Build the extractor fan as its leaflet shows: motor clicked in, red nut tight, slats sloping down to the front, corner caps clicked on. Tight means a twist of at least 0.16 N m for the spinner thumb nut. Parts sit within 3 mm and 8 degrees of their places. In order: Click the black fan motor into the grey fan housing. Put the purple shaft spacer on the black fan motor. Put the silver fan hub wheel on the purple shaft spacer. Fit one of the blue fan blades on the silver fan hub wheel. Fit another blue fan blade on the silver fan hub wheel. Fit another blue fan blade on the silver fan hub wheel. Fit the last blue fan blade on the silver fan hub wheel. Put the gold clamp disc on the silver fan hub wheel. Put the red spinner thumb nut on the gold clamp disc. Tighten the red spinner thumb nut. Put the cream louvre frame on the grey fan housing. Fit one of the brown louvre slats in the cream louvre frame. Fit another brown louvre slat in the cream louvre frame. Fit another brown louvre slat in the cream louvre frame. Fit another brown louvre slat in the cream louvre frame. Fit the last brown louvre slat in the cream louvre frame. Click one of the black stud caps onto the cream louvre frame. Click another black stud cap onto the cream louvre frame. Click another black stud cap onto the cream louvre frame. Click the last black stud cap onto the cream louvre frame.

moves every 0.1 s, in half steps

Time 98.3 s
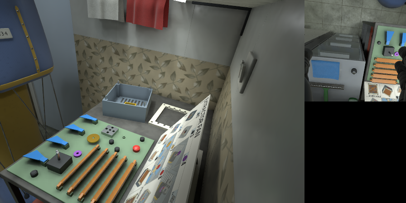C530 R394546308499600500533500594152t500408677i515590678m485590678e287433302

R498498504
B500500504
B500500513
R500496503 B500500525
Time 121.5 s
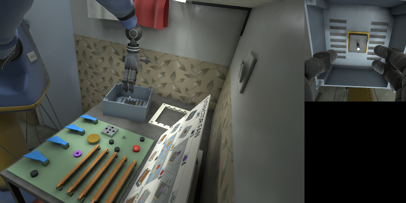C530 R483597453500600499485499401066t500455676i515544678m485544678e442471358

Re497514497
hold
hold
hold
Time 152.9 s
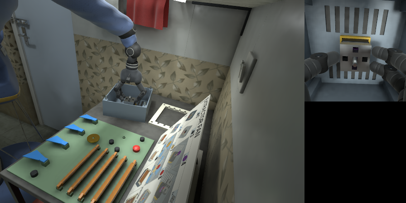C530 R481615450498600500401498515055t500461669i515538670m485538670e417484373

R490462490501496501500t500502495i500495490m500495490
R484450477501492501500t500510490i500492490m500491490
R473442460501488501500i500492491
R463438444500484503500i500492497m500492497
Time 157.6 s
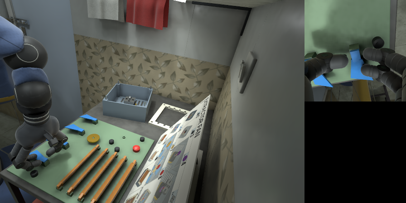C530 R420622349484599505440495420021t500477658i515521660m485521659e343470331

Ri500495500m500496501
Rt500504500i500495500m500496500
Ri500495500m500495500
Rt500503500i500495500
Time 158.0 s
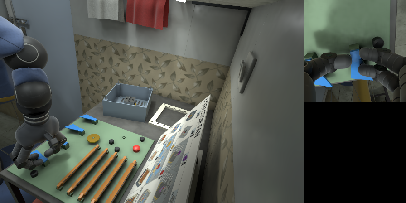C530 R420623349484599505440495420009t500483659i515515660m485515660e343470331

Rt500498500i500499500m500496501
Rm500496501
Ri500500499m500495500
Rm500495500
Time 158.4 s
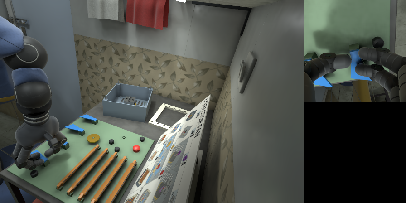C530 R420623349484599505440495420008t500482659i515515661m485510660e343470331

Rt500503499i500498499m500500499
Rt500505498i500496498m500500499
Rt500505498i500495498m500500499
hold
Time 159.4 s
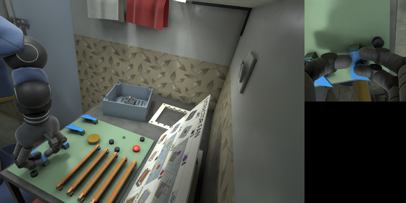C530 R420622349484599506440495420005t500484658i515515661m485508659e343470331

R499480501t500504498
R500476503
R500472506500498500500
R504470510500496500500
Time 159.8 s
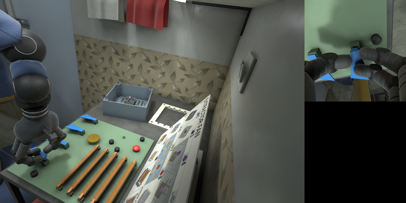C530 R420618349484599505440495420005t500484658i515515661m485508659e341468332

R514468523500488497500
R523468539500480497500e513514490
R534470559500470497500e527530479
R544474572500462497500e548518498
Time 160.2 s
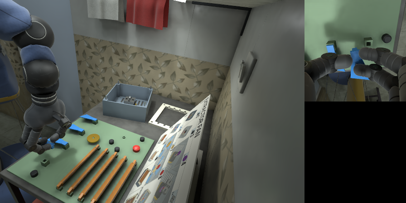C530 R424612355486599504450496414005t500484658i515515661m485508659e342469332

R550476582500456497500e565500519
R554476589500452497500e573496527
R557476592500452497500
R556478590500452497500
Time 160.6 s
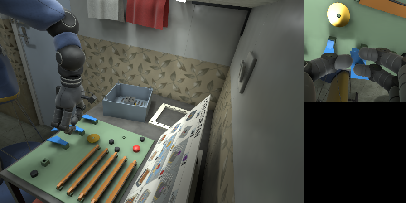C530 R437606376488599498486496401005t500484658i515515661m485508659e357467338

R554478589500452497500
R553478588500452497500
R554476589500452497500
R554476589499452499500
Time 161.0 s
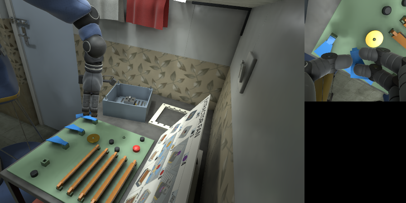C530 R448602393490599493519495402005t500484658i515515661m485508659e373464350

R553478588500452500500
R553480588500452500500
R553482588499452501500e572502561
R552486589499452501500e578520550
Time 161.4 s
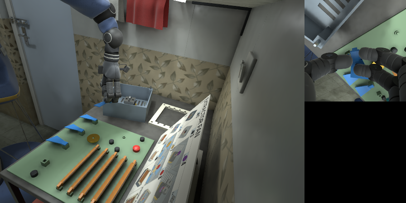C530 R462598415493599487558494419005t500484658i515515661m485508659e388461366

R553494585499454501500e580534540
R550500582497456500500e575524556
R548512579497458503500e565508577
R542522573497460503500
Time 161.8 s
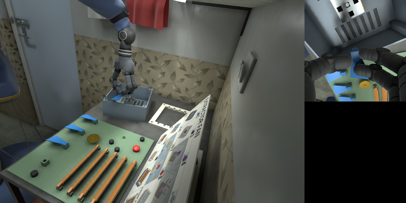C530 R474599434495598483582494444005t500484658i515515661m485508659e404464381

R533532557499468501500
R523538539500478500500
R512538519501488499500
R505530509501494499500
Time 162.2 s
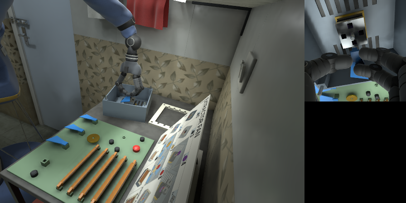C530 R480608443497598481591495460005t500484658i515515661m485508659e412466393

R498516504
R496506501
hold
R497498500
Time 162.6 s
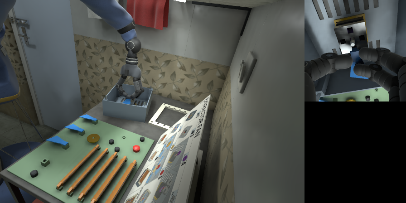C530 R480611444497598481592495461005t500484658i515515661m485508659e414467393

hold
hold
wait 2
R496496498
hold
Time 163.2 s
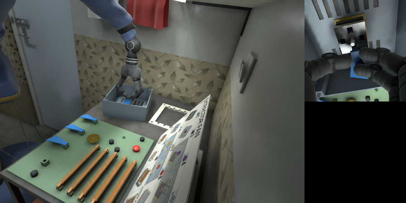C530 R480611444497598481592495460005t500484658i515515661m485508659e414467393

R496496498
hold
Rt500503499i500494497
hold
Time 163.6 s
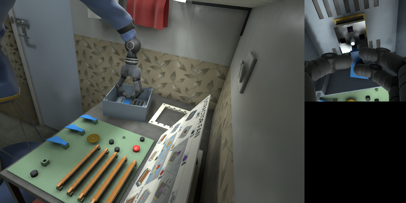C530 R480611444497598481592495460005t500484659i515515661m485508659e414467393

hold
R497498500497500500500
R496502501496498501500
R496504501496498501500
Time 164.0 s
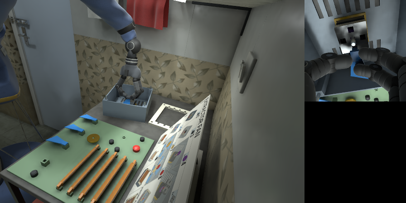C530 R480611444497598479592495461005t500484659i515515661m485508659e414467395

R497506500497498500500
R497506500497498500500
R496508501497500500500
R496508501497500500500
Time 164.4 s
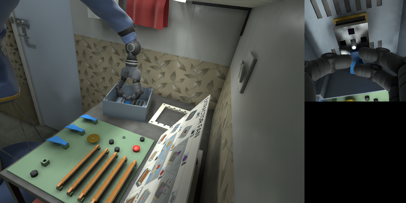C530 R480614444497597477592494462005t500484659i515515661m485508659e416467398

R497508500494500500500
R497504500
R496502501
R497502500
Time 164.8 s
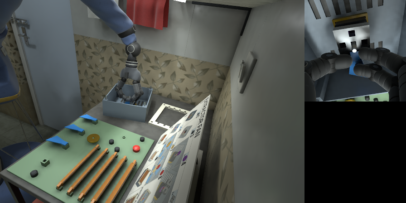C530 R480615444497597475592493462005t500484659i515514660m485508659e417467400

R497500500
hold
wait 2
Rt500502499i500497499
R497496500t500501500i500499500
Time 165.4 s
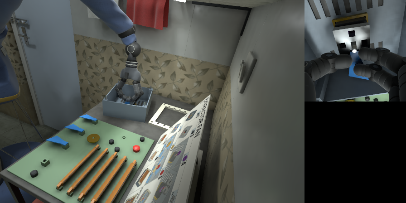C530 R480615444497597475592493462005t500483659i515514660m485508659e417468400

R497494500497500500500t500499500i500501500m500502500
R497494500t500497500i500503500m500503500
R497494500t500495500i500505500m500505500
R497492500t500496500i500504500m500508501
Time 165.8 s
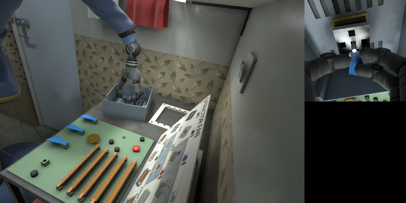C530 R480615444497596474592493462009t500482659i515516660m485510659e417467402

R494484497501502499500t500499500i500502500m500507501
R492476494501506499500t500500499m500506501
R483468483503514497500t500501499
R475460468503522497500t500498499i500503499m500504500
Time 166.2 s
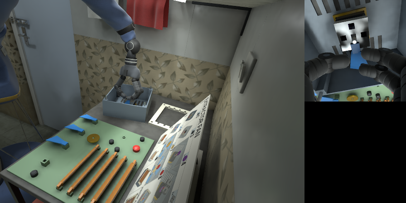C530 R478611442497597475590492457016t500480659i515519660m485518660e414465397

R464454451504532496500i500503500m500504500
R456452440504540493500m500503500
R451460434504546493500e448502411
R449470432504548496500e448502420
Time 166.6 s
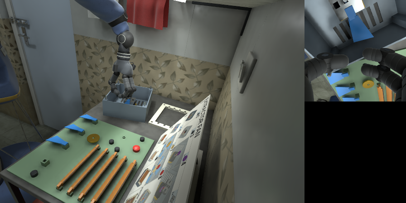C530 R470601429495598481573490433021t500478658i515521660m485521660e402464378

R449480432504548496500
R448488431503550497500
R449498429503550497500
R449506429501548499500
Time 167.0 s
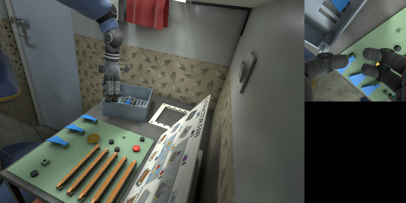C530 R459599414492599487543492410021t500478658i515521660m485521660e389468357

R448512431503548500500
R448520431503550500500
R447526427503552500500
R445528425501552501500
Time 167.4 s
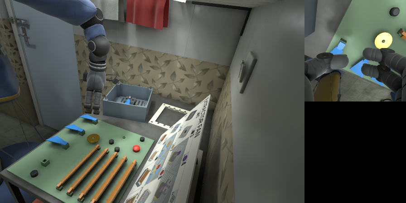C530 R448604398489599494505495400022t500478658i515521660m485521660e376476340

R442528422500554503500
R441530421500556503500
R445530422501554504500
R451526431501548504500
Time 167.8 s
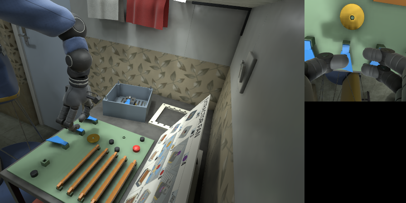C530 R437611383486599500469496405022t500478658i515521660m485521660e360480329

R456522440498542504500
R466516455498532504500
R477510470500522503500
R486504483499512501500
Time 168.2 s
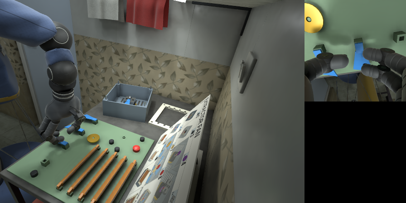C530 R428616370484599505441495419022t500478658i515521660m485522660e350481325

R493500493
R497498500
R499498501500500500500
hold
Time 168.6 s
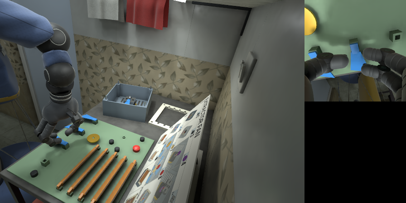C530 R428616369484599505440494420022t500478658i515521660m485522660e350481324

hold
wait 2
R500498503
hold
hold
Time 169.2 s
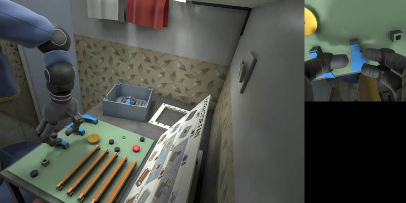C530 R428616369484599505440494420022t500478658i515521660m485522660e350481324

R499504501
R499512501
R499520501499500499500
R499524501
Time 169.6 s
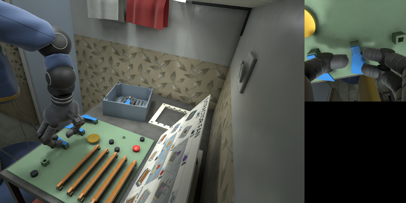C530 R428620369484599505440494420022t500478658i515521660m485522660e351483324

R499518501
R499510501
hold
hold
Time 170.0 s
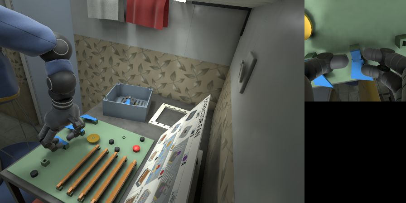C530 R428623369484599505440494420021t500478658i515521660m485521659e353484323

R499498501501500499500t500505501i500496500m500497501
Rt500506501i500495500m500496501
Ri500495500m500496501
Rt500504500i500495500m500495501
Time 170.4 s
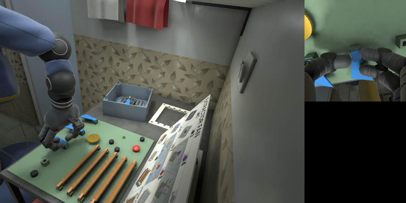C530 R428623369485599505440495420012t500483659i515517660m485517660e352484323

Rt500503500i500495500m500495500
Rt500503499i500495500m500495500
Rt500499499i500500499m500495500
Rm500495500
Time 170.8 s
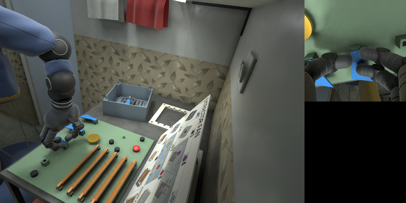C530 R428623369485599505440495420007t500484659i515515661m485511660e352484323

Rm500495500
Rt500501500i500498500m500500499
Rt500503499i500497499m500500499
Rt500504499i500496499m500500499
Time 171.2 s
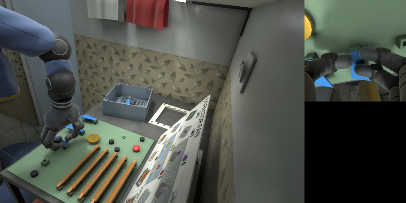C530 R428623369485599505440495420006t500484659i515516661m485509659e352484323

Rt500503498i500496498
hold
Ri500495498
hold
Rm500499500
hold
Rt500503499
hold
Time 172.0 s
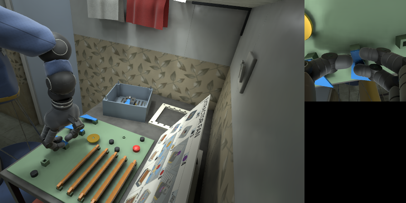C530 R428623369485599505440495420005t500484658i515516661m485508659e352484323

Rt500504499
R499496501t500504498
R499490501
R499486501
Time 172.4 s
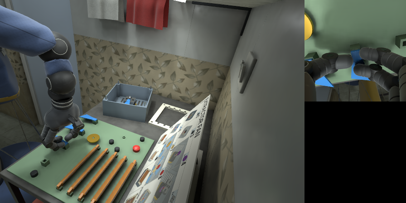C530 R428622369485599505440495420005t500485659i515516661m485508659e352484323

R497480503
R497476503
R501470507
R507470513
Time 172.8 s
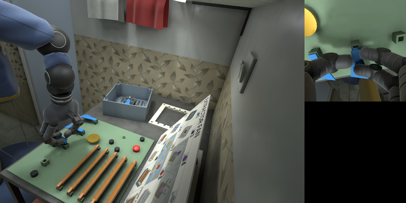C530 R428617370485599505440495420005t500485659i515516661m485508659e350482324

R516468529
R524468546500498500500
R534466564499494501500
R542464579500494503500
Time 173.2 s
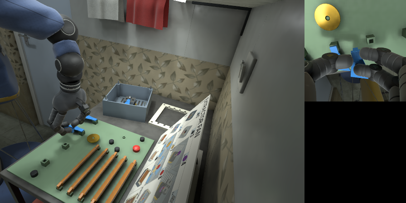C530 R434610379485599504442495419005t500485659i515516661m485508659e357480327

R549466586501494501500
R550466590503494500500
R549464592501494501500
R550464590501494501500
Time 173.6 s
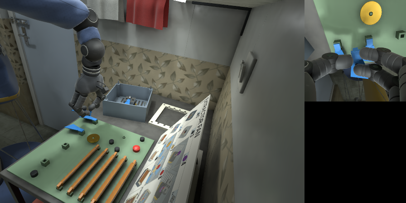C530 R445603399483599504445494416005t500485659i515516661m485508659e373482334

R549466589503494500500
R546470586503496500500
R542476582503496500500e573514541
R539484576501494499500e570520538
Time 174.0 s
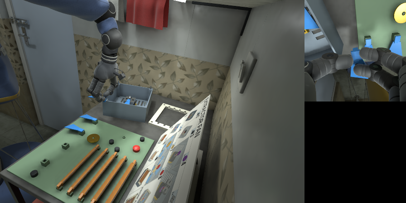C530 R456597418482598504449494414005t500485659i515516661m485508659e390482344

R541492572501494499500e565512545
R539500573503496500500
R539506573503496500500
R539516573501496499500i500494497e553484573
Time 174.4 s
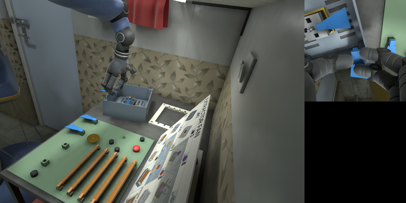C530 R465598434481598503452494412005t500485659i515516661m485508659e403482357

R539526573501496499500e547474585
R535532566503496500500e546492569
R528538553503496500500
R520536536
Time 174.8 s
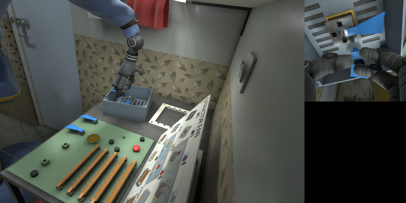C530 R473605449480598502456493411005t500485659i515516661m485508659e414478375

R511530520
R503516509503500497500
R498506504
hold
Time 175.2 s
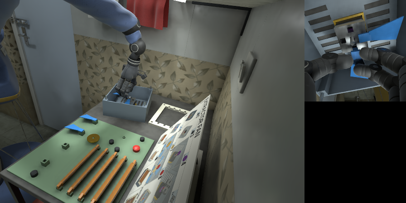C530 R475610452481598503456494410005t500485659i515516661m485508659e417481377

hold
hold
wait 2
R496496498
hold
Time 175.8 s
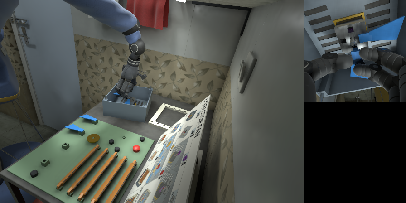C530 R475610452481598504456495410005t500485659i515516661m485508659e417481376

hold
R497498500500498500500
R499500501
R499504501500496503500
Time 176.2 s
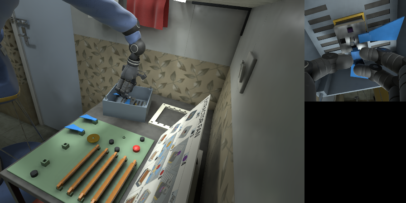C530 R475611452481598503456495410005t500485659i515516661m485508659e417481377

R497506503500496506500
R497508503501496504500
R499508501500496503500
R497508500501496504500
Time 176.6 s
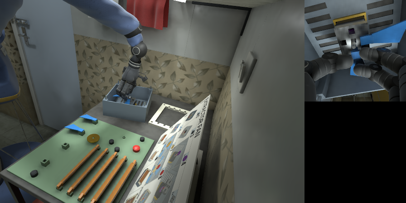C530 R475613452477597503460493409005t500485659i515516661m485508659e419481380

R497508500501496504500
R499506499501496504500
R497504500501496504500
R497502500
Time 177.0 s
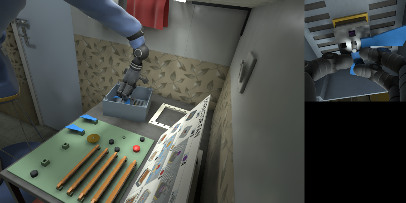C530 R475615452474596503463493407005t500485659i515516661m485508659e420482381

hold
hold
Rt500502499i500497499
R497500500t500501500i500499500
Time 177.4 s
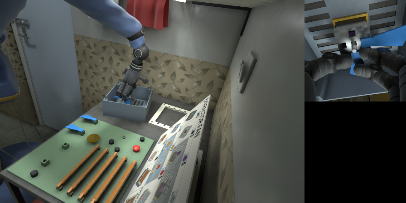C530 R475615452474596503463493407005t500485659i515516660m485508659e420482382

R497498500t500498500i500502500m500502500
R497496500t500497500i500503500m500503500
R497494500t500495500i500505500m500505500
R497492500i500505500m500505500
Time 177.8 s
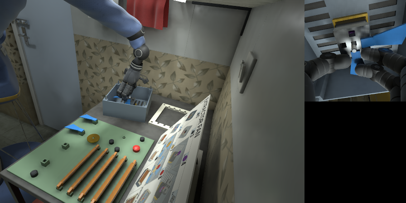C530 R475615452473596503463493407010t500482659i515518660m485510659e420482382

R494484497i500503500m500504500
R490474490t500498500m500507501
R481462477500502500500t500497500i500501500m500508501
R473452463499504499500e470494460
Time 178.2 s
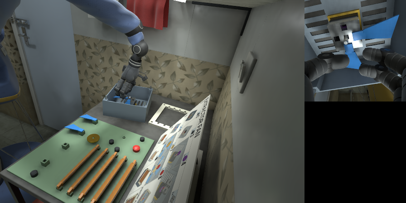C530 R473609448474596503462493408019t500478659i515521660m485519660e417480378

R464452448499506499500e465506437
R458458438499508499500e456508431
R455468432497508497500e445484448
R451476428496508498500e431452471
